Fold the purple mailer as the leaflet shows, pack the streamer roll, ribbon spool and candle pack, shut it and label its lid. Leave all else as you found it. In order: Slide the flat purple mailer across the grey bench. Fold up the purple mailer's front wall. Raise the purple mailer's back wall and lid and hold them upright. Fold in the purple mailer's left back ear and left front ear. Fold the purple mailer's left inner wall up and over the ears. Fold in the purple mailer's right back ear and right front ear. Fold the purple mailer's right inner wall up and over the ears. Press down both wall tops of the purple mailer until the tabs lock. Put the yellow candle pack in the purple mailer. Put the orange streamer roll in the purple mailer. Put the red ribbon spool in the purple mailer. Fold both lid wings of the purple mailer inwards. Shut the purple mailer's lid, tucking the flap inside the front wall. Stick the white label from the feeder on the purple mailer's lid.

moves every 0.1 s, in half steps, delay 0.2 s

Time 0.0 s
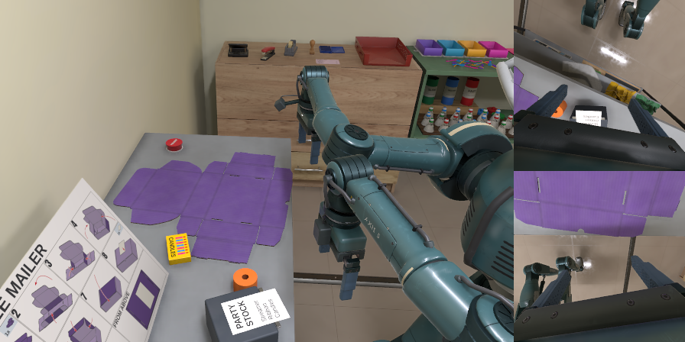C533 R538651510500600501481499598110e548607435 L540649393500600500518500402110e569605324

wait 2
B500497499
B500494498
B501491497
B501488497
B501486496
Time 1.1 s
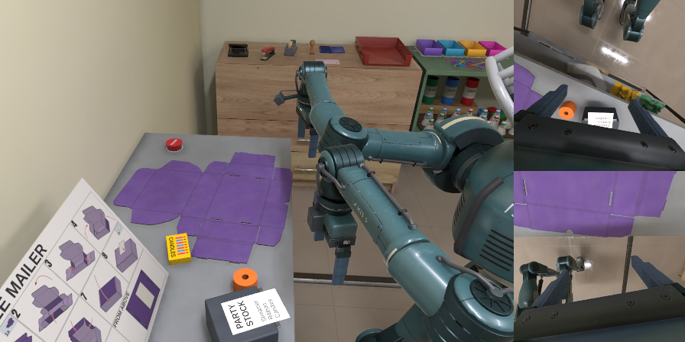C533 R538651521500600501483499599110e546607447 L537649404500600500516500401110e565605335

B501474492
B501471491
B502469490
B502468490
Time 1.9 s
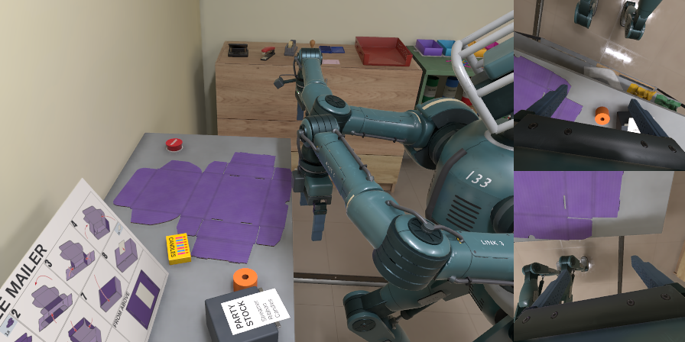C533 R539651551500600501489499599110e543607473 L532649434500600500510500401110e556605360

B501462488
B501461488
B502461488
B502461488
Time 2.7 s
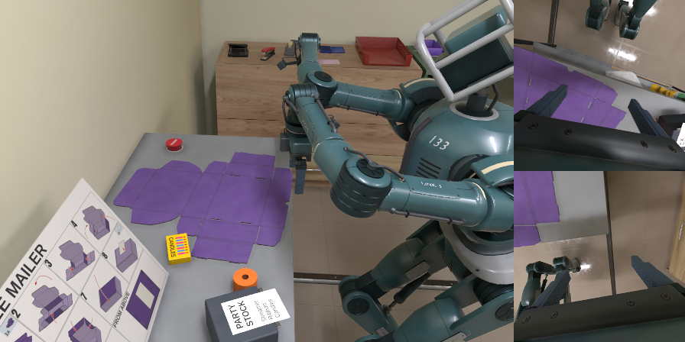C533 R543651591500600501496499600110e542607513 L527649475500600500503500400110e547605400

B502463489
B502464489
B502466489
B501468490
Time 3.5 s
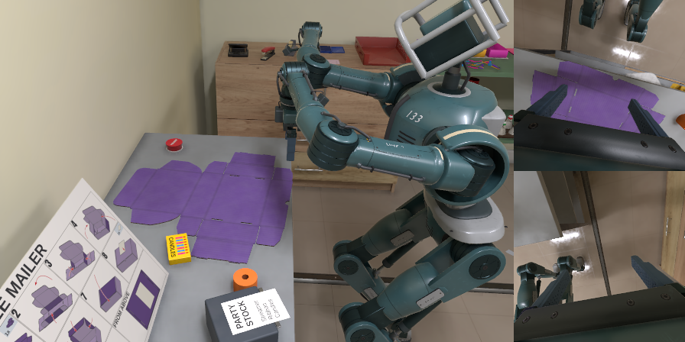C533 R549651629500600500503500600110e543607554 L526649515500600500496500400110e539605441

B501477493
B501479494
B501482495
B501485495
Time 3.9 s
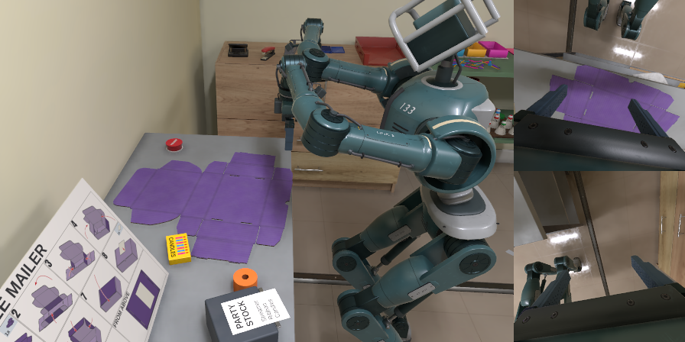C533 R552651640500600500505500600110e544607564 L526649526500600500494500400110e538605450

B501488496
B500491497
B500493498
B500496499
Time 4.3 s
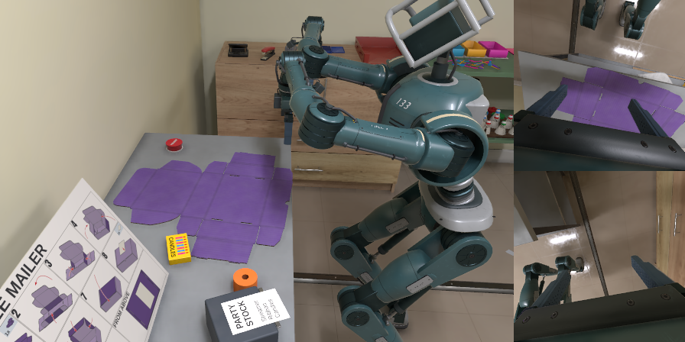C533 R553651648500600500506500600110e544607572 L526649534500600500493500400110e537605459

hold
hold
hold
hold
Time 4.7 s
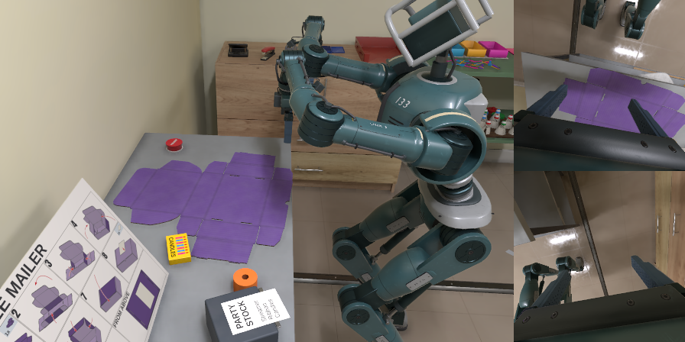C533 R554651649500600501506499600110e545607574 L526649535500600500492500400110e537605461

R509464496518488479490 L489506486518510523460
R521428491535478457500 L479510470534520548460
R523408482543476447500 L476510458534524558460
R524406480540480443500e507548433 L477506464527524562460
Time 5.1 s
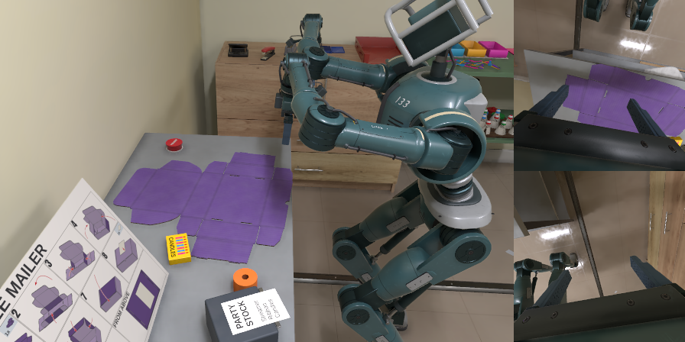C533 R555646649511599510500490600102e545608571 L524650533489599509487508401101e537606457

R524402472537484440500e505572450 L480506466517526564460
R521396456535490438500 L481504463507526566460
R516394439533500437500e504592489 L481502463499524568464
R514396427528506436500e504584501 L482500465493522567500
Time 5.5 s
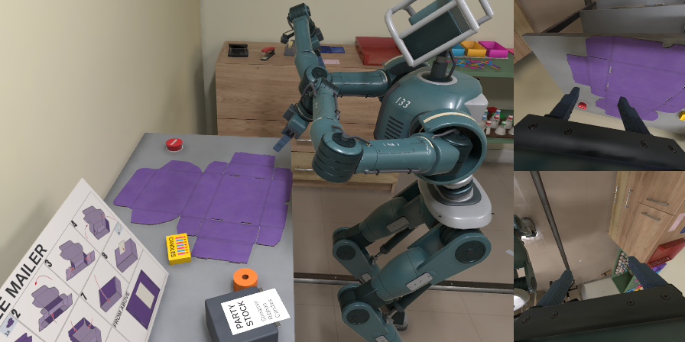C533 R560624643547578541476466591100e546618557 L519652525450580532462513408065e542611434

R507402416525514439500e504578518 L484500465486522565500
R505406406524520443500e502574536 L486498464480524564500
R499418398521524448500e502568551 L486500466474524564500
R495428390518530453500e503556555 L488498468471522562500
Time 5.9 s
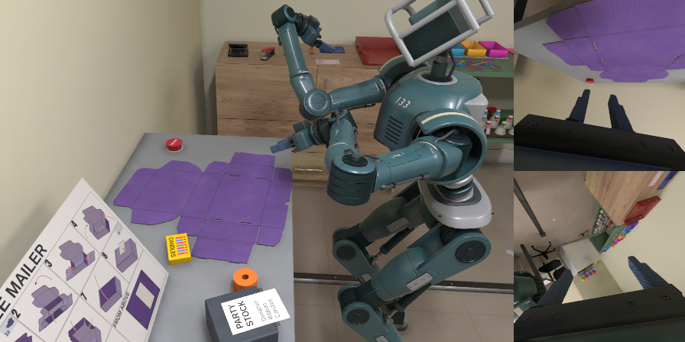C533 R563602625577539550465461585100e547636556 L516652517423550540447484417034e548616422

R489440383517534457500e502534536 L491498469467522561500
R484448380518538461500e502524528 L491500471462522558500
R479458375517542465500e501518531 L493502471459522555500e538506462
R475472374514544472500e501514531 L494502473459522553500e542502461
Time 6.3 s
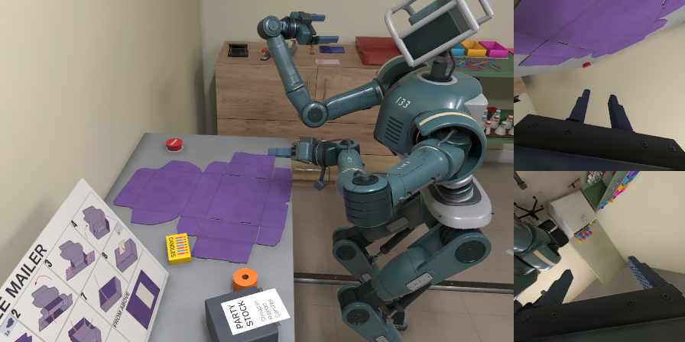C533 R561587600594504534471460587100e547647565 L514653510414521546451441436034e555622412

R472484371515544478500e500508525 L496500474457524553500e546500460
R468492370516546482500e499506529 L496504476454524550500e552508459
R462504373516548488500e499502523 L501506477454526548500e556514460
R459516376517548492500e498500527 L510510481458524547500e555520464
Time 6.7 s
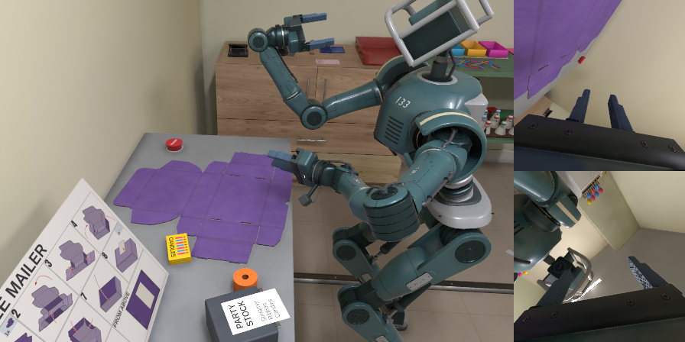C533 R555581572598482502490454588100e548650570 L512653504418504558473409467034e564623404

R457526377518548496500e498498527 L543524492475516543500e536538479
R452536382517548502500e497494531 L578536507496510538500e512552497
R449546387518546508500e494486536 L596540515511506528500e500564510
R446556391521546510500e496486536 L596544517515502519500e496572511
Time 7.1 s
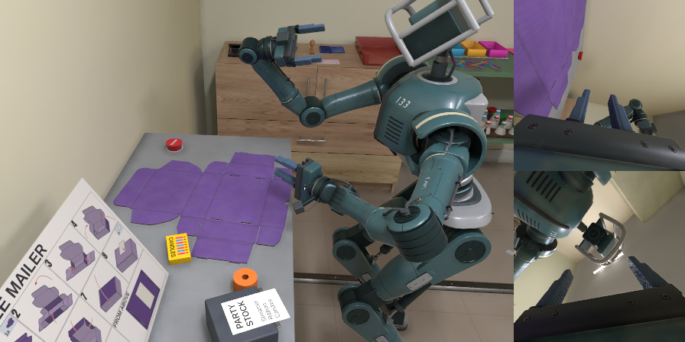C533 R545586545592480466518443580100e547650575 L519658501428493569503400493034e575628397

R443564398522546515500 L590554508
R441572407525544519500 L579558502500500500500e516552507
R439580414526540523500 L547538499e516530500
R434588421527538527500 Le508510498
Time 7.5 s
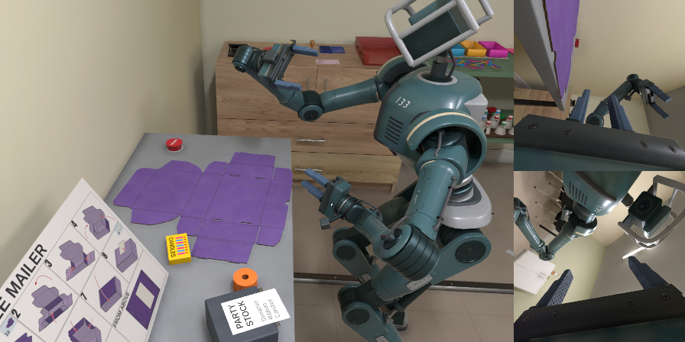C533 R534599522576496436547435560100e546648581 L539669503430480569514402486034e575642399

R433594432530534530500 L500502500
R433600440532532532500
R431602450535530535500
R427606461538526538500
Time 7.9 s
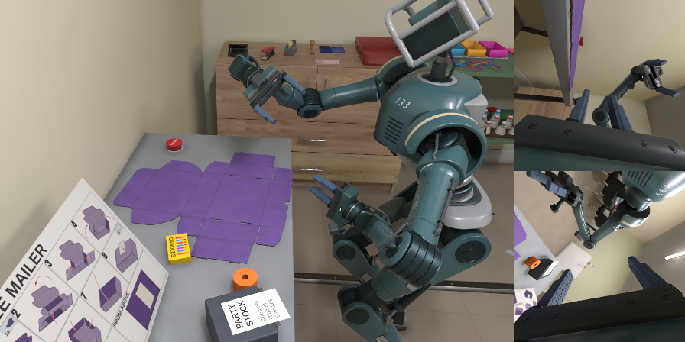C533 R520619506555525421572437530100e545645581 L543672503430481569514402487034e578646399

R426610474541522542500
R427612484545518543500
R425610497549512544500
R426610507554508545500
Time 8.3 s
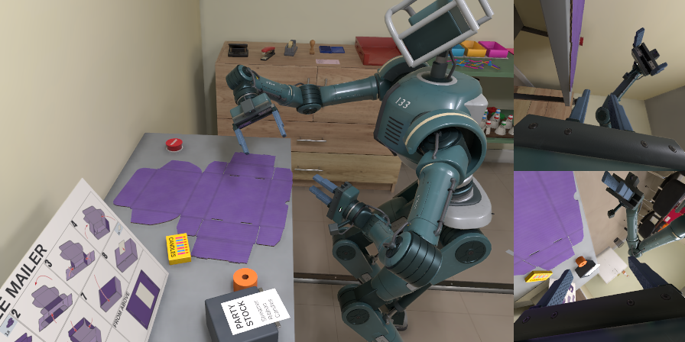C533 R505643498529561426590457500100e544641579 L543672503430481569514402487034e578646399

R426606517556506545500
R429594523553502541500
R455556519535500525500
R483518508512500509500
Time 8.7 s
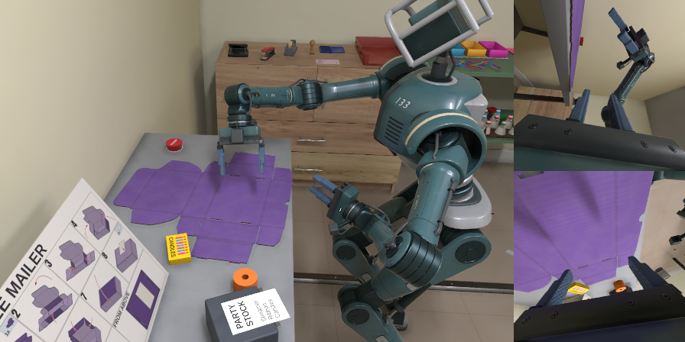C533 R489667500502590457598491485100e543635573 L543672503430481569514402487034e578646399

hold
hold
R497536503
R495572505500502500500
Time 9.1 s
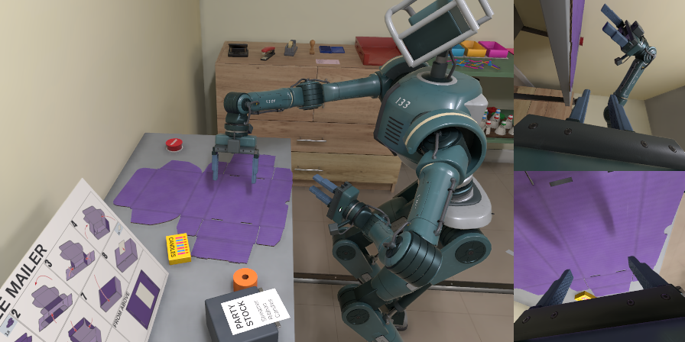C533 R485671502495594466599500485100e544633569 L543672503430481569513402487034e578646399

R495574505
R499552502
R500536500
R500528500
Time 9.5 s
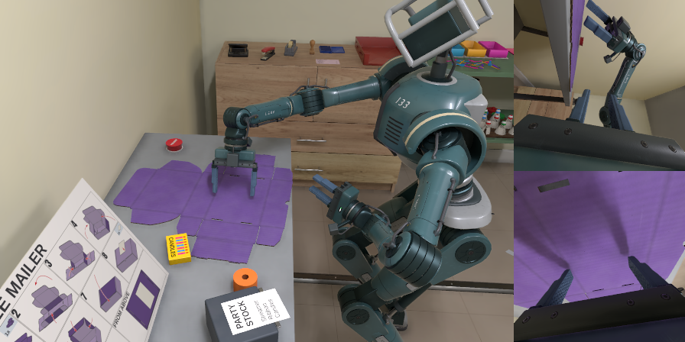C533 R484684503495594466599500484100e544639569 L543672503430481569513402487034e578646399

R500526500 L498500500
hold
hold
R513518522501496498500
R528512543501492498500
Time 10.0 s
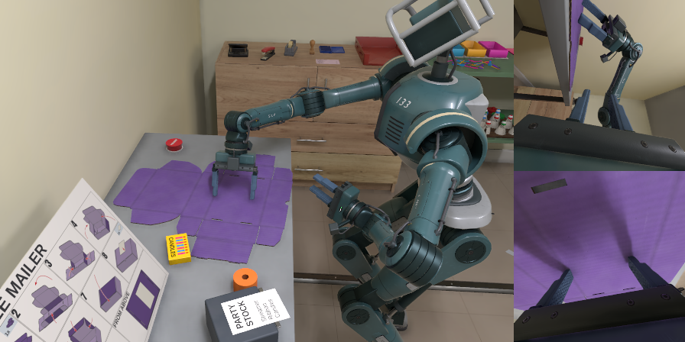C533 R484686503494594466599501484100e545640569 L543672503430481569514402487034e577646399

R543512560502488500500e508538580
R552510566502486500500
R551512562504488499500
R545512553504490499500
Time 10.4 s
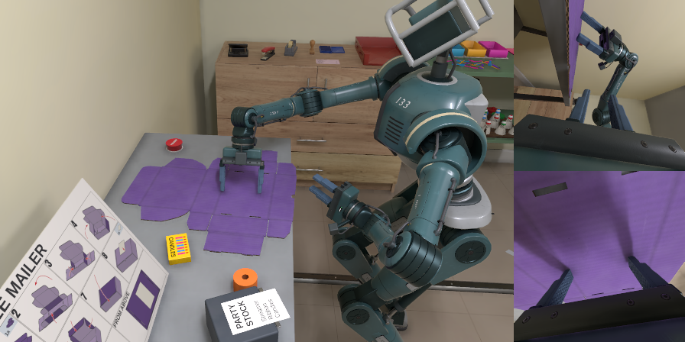C533 R491686512496594465600501491100e545645580 L543672503430481569514402487034e577646399

R526510533502492500500
hold
R503510503
hold
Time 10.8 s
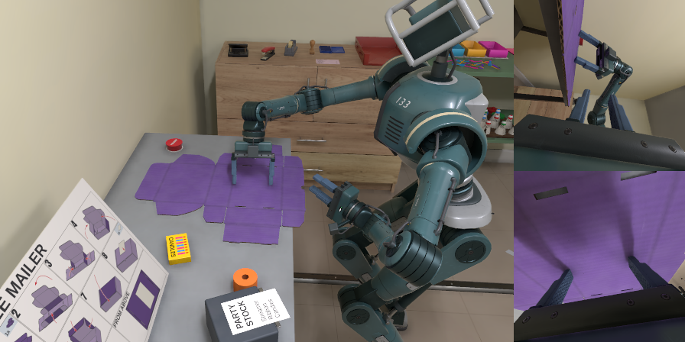C533 R498686520498594465600500496100e548649594 L543672503430481569514402487034e577646399

R503506503 L500506498498500499500
R503476503 L498536492491502490500
R502444508502500500460 L496564484483502481488
R505430523500500500460 L489564486481500482500
R513442546500500500460 L480550492487500487500
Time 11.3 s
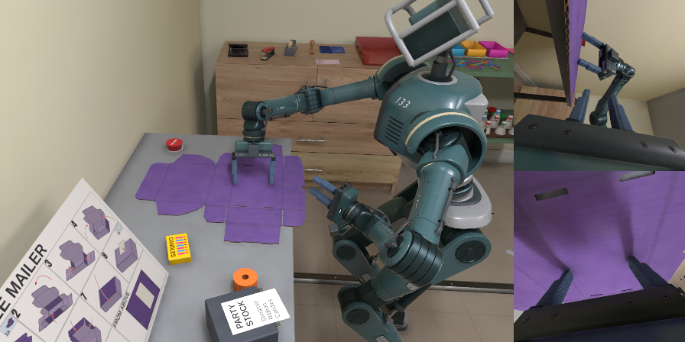C533 R499684521499594466600500497100e548648594 L543675502430485570510401490034e578646398

R517458564500500500467 L470528503492500494500
R518468570 L464510506
R519472574 L463502509
R519474574 L465500508500500500478e478496511
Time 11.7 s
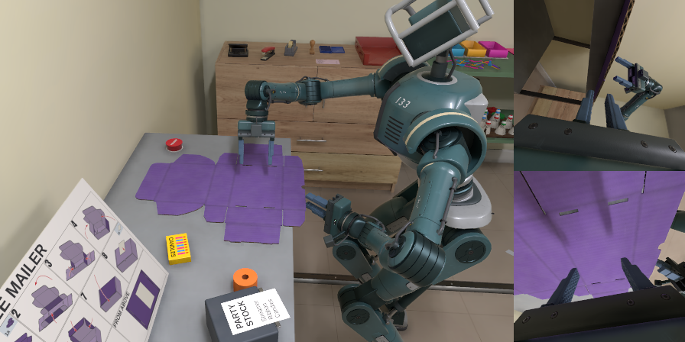C533 R501671529498594466600501496071e548643602 L539686501429499571500400500022e578645398

R519474574 L479500505
R521474573 L492500502
R521474573 L500500500
R519474574 L500498500499500496500
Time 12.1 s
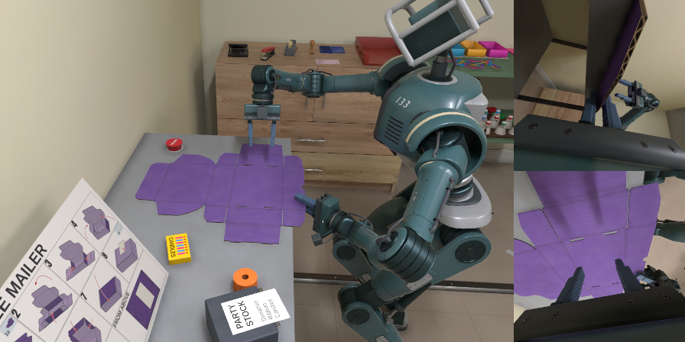C533 R505665546498594465600501496056e554641615 L532686502429500571500400500007e574645400

R516472570494502493500 L498490500498500476500
R513474567486504485500 L496482499497498453500
R505482548476508477500 L496480499497498445500
R498490527469512472500 L494482501497500443500e503442487
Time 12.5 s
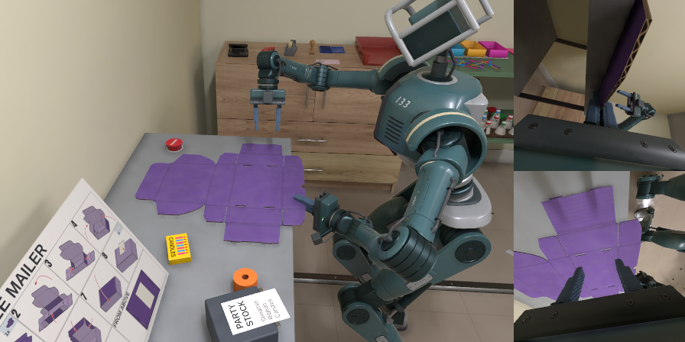C533 R510659561500593464600499496056e561639626 L531685502430506571492400500003e575643399

R492496508467512471500 L494484501497500443500
R489498498467512471500 L496486501497500445500
R489502488466514469500 L500488502497500445500
R486504485466514469500 L503488503497500445500
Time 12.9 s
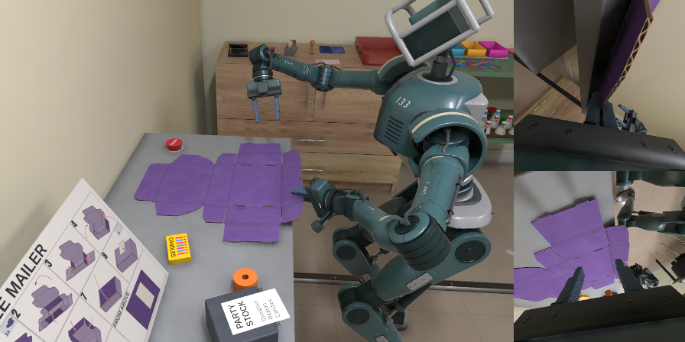C533 R510656569513582444597478491056e564642630 L530680502438534570454411503003e577631396

R487504487466512469500 L507490503497500445500
R487502487467512471500 L511490502498500447500
R489502488472512476500 L511492502498498457500e479410534
R491504490477508481500 L508494500499498467500e488442527
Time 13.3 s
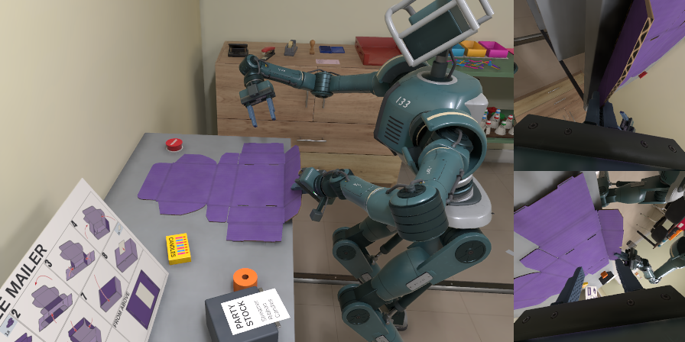C533 R507656566523559423588454491056e563647626 L531677503456557569424435505003e573615398

R494502491482506484500 L508498500500498473500e493466516
R494500493484506485500 L508498500500498473500e495476514
R495500495490504492500 L513502501499498471500e493482512
R498502499 L517504502499498469500e493496506
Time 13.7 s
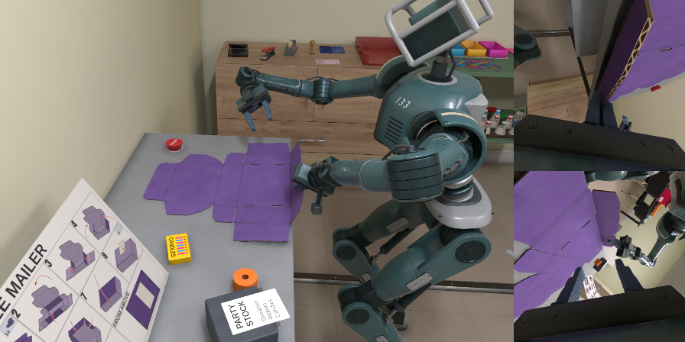C533 R505657564525540412579439495056e563652624 L533676503471567568410456505003e570601404

L523510503499500469500e495520495
L526516504499502471500e494538491
L525524502500500475500e494542491
L529536499501500477500e492544494
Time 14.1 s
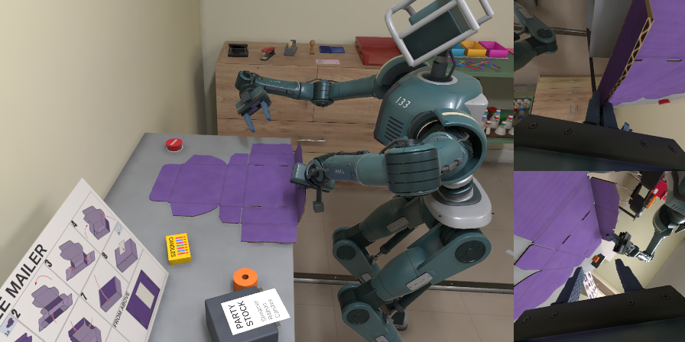C533 R505657563525535410577436497056e564653623 L536676503485572567403475505003e569600405

L529550499499500480500e488548494
L518552500501498485500e487544499
L514554499501498494500e490542500
L508556500500498502500e490538500
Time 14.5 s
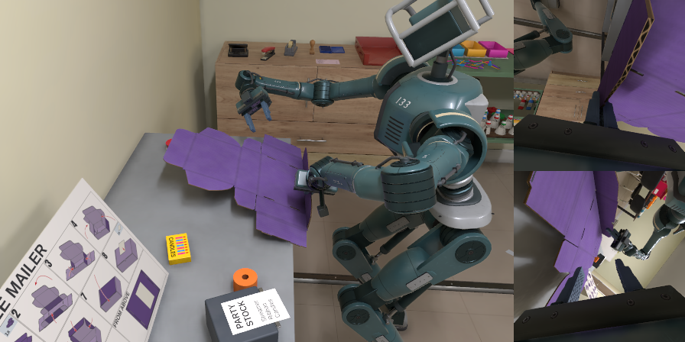C533 R505657563525535410577436496056e564653623 L541682503496574567401489506003e568608403

L504542501499500504500e490526502
L502518500
hold
L498500499500498500500
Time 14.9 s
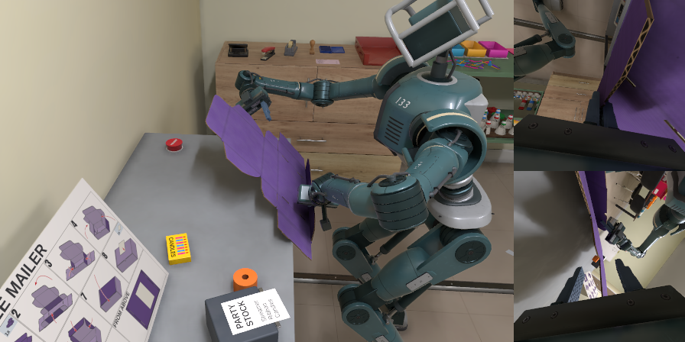C533 R505657563525535410577436496056e564653623 L544692503496574567401490505003e566616403

L498500500
hold
hold
R501502494500500498470
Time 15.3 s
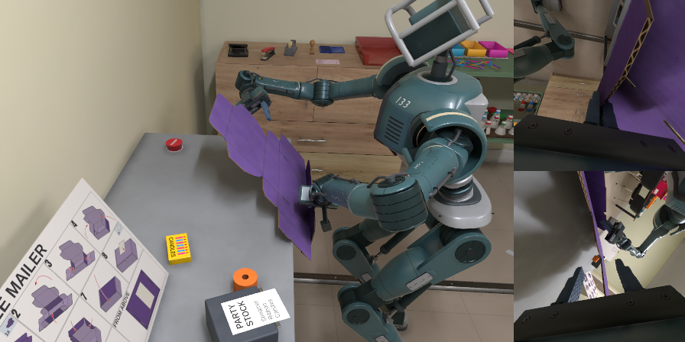C533 R505657563525535410577436496056e564653623 L544693503496574567401490505003e566616403

R504512466499500496500
R507522441499498496500
R510524438499498496500
R512520446
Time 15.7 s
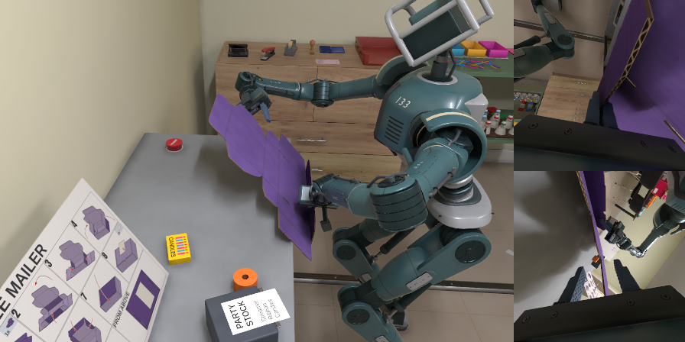C533 R505658560526535410576435497047e563654622 L544693503496574567401490505003e566616403

R512518454
R511516460
R507508478
hold
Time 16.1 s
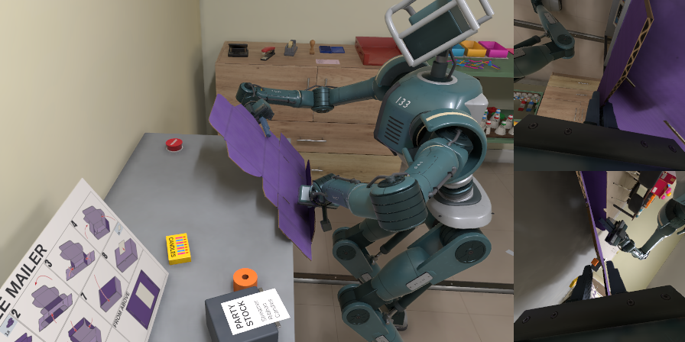C533 R508663547527534410575434498026e563659618 L544693503496574567401490505003e566616403

hold
R500502500500500500474
hold
hold
hold
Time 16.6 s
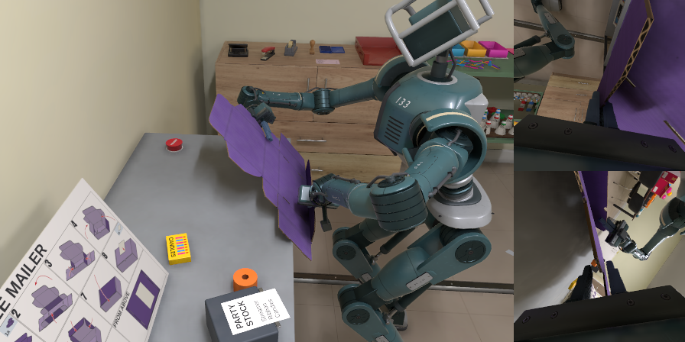C533 R508664545527534410575434498026e563659618 L544693503496574567401490505003e566616403

R498500500 L498502499
hold
R496502501500500500500
hold
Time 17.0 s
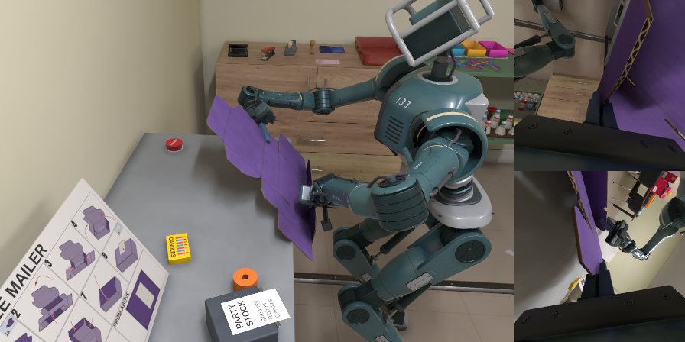C533 R509664545527534410574433497003e563659618 L545692503496574567401490505003e566616403

hold
hold
L496504499500500502540
L496504499500500502540
L496504499500500500540
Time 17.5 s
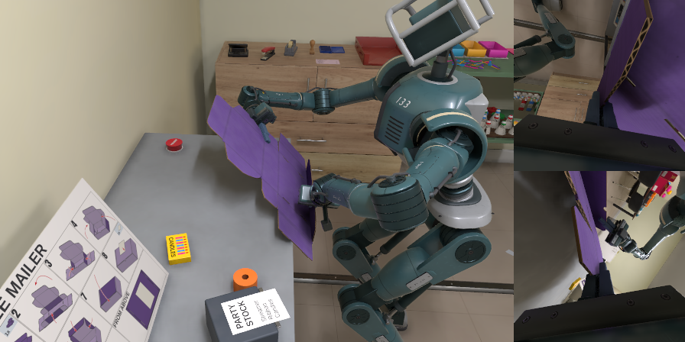C533 R509664545527534410574433497003e563659618 L545692503496574567401490505003e566616403

L498500499500500500540
L498500500500500500538
hold
hold
